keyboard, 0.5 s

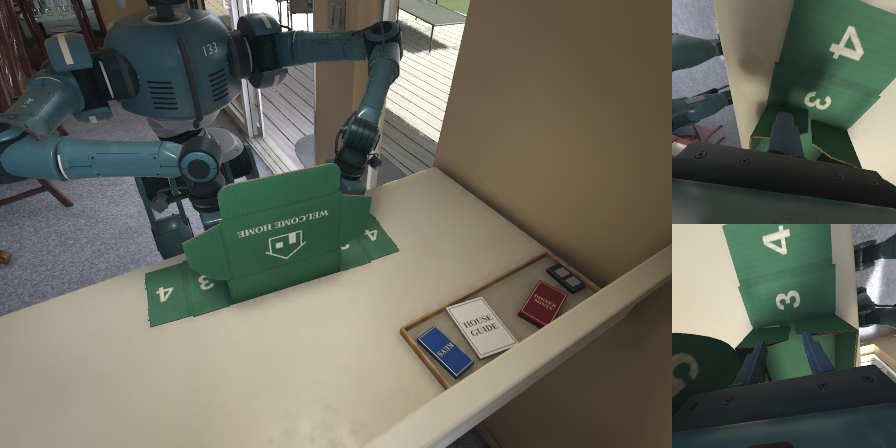R -208 566 542, 2 100 -7, -42 7 90, 49. L 3 588 692, -28 96 -3, 43 9 -90, 0. Base. Camera 646, 2 66 75, 100 -3 0

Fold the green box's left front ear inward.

R> z3 L> a64 f1 s13 i4 q1 j6
